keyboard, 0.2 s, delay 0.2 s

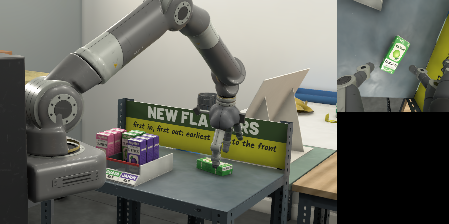R 187 490 1772, -1 98 19, 35 -17 92, 94, tips 0 -62 176, 30 124 157, 0 55 178, -30 125 157. Base. Camera 560, 1 20 98, 100 -3 0

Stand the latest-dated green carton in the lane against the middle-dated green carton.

> d3 f1 s3 k1 e8 j4 x7 thumb 0 5 0 index 0 1 0 middle 0 3 0
